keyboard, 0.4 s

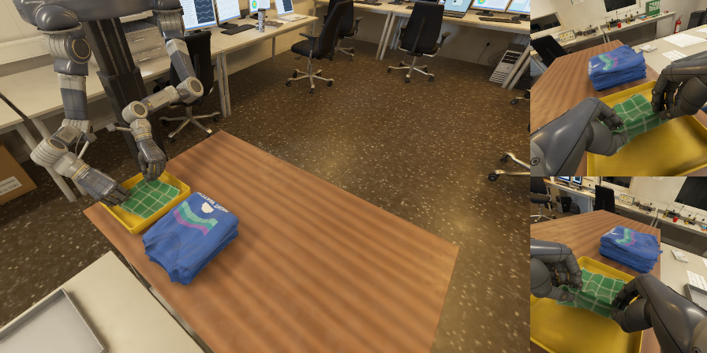R -476 651 614, 23 92 32, 82 0 -58, 0, tips 16 41 122, 21 57 125, 4 56 125, -13 52 121, -28 53 109. L -424 652 696, -23 92 -32, -82 0 57, 0, tips 17 -40 123, 21 -55 125, 4 -54 125, -13 -50 122, -28 -51 109. Base. Camera 1514, 1 68 73, 100 -1 0

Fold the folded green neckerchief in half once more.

R> a6 f4 w5 q1 L> a9 f3 w7 q1
